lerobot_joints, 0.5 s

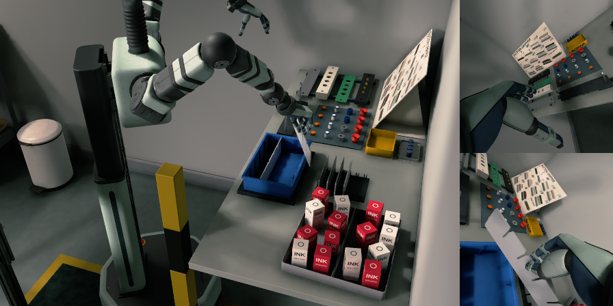R joints 141 25 22 116 18 12 -21, 542 -176 165, 8 6 -99, 98 15 9, 0, tips 12 33 104, 17 45 105, 4 44 104, -11 40 102. L joints 170 36 34 117 51 -19 -19, 469 227 345, 0 0 -100, -100 0 0, 81, tips 13 10 103, 18 -89 104, 3 -89 105, -11 -90 102. Torso joints 762. Base. Camera 114 -1518 1076, 11 80 -58, 99 -16 -3
{"right_j1.pos": 141.3, "right_j2.pos": 25.5, "right_j3.pos": 21.7, "right_j4.pos": 115.5, "right_j5.pos": 18.3, "right_j6.pos": 12.3, "right_j7.pos": -21.2, "right_grip.pos": 0, "right_thumb_x.pos": 12.5, "right_thumb_y.pos": 33.4, "right_thumb_z.pos": 104.1, "right_index_x.pos": 16.6, "right_index_y.pos": 44.6, "right_index_z.pos": 105.5, "right_middle_x.pos": 3.9, "right_middle_y.pos": 43.8, "right_middle_z.pos": 104.3, "right_ring_x.pos": -10.5, "right_ring_y.pos": 40.0, "right_ring_z.pos": 102.1, "left_j1.pos": 169.9, "left_j2.pos": 35.7, "left_j3.pos": 34.3, "left_j4.pos": 117.0, "left_j5.pos": 51.5, "left_j6.pos": -18.6, "left_j7.pos": -19.3, "left_grip.pos": 100, "left_thumb_x.pos": 12.6, "left_thumb_y.pos": 10.3, "left_thumb_z.pos": 103.3, "left_index_x.pos": 17.7, "left_index_y.pos": -89.0, "left_index_z.pos": 104.3, "left_middle_x.pos": 3.4, "left_middle_y.pos": -89.5, "left_middle_z.pos": 105.3, "left_ring_x.pos": -10.6, "left_ring_y.pos": -90.1, "left_ring_z.pos": 102.1, "t1.pos": 762.5, "forward.pos": 0.0, "left.pos": 0.0, "turn_left.pos": 0.0}

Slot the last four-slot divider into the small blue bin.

{"right_j1.pos": 144.4, "right_j2.pos": 18.4, "right_j3.pos": 24.6, "right_j4.pos": 125.0, "right_j5.pos": 35.1, "right_j6.pos": 18.9, "right_j7.pos": 11.1, "right_grip.pos": 0, "right_thumb_x.pos": 13.0, "right_thumb_y.pos": 49.1, "right_thumb_z.pos": 97.3, "right_index_x.pos": 16.5, "right_index_y.pos": 33.2, "right_index_z.pos": 100.5, "right_middle_x.pos": 4.0, "right_middle_y.pos": 42.2, "right_middle_z.pos": 103.1, "right_ring_x.pos": -9.9, "right_ring_y.pos": 37.1, "right_ring_z.pos": 100.7, "left_j1.pos": 169.9, "left_j2.pos": 35.7, "left_j3.pos": 34.3, "left_j4.pos": 117.1, "left_j5.pos": 51.4, "left_j6.pos": -18.5, "left_j7.pos": -19.2, "left_grip.pos": 100, "left_thumb_x.pos": 12.6, "left_thumb_y.pos": 10.3, "left_thumb_z.pos": 103.3, "left_index_x.pos": 17.8, "left_index_y.pos": -89.0, "left_index_z.pos": 104.3, "left_middle_x.pos": 3.4, "left_middle_y.pos": -89.5, "left_middle_z.pos": 105.3, "left_ring_x.pos": -10.6, "left_ring_y.pos": -90.1, "left_ring_z.pos": 102.1, "t1.pos": 762.9, "forward.pos": -0.1, "left.pos": 0.1, "turn_left.pos": 0.0}
